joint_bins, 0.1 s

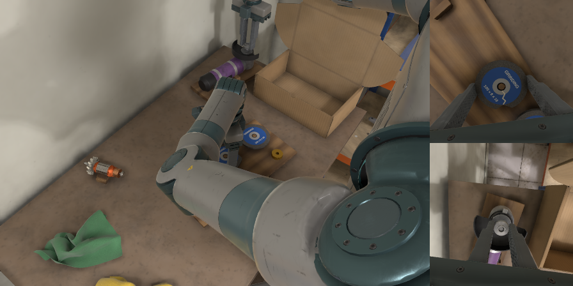R joints 48 49 -47 46 65 -78 -93, 626 -635 924, 0 0 -100, -99 13 0, 28. L joints 46 -14 -88 59 46 -80 123, 466 -215 834, 0 0 -100, 72 -69 0, 99. Torso joints 943. Base. Camera 148 402 1730, 32 -55 -77, -85 -52 2

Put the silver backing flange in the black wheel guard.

128 127 128 125 128 129 126 0 128 128 128 128 128 128 128 177 128 128 128 128
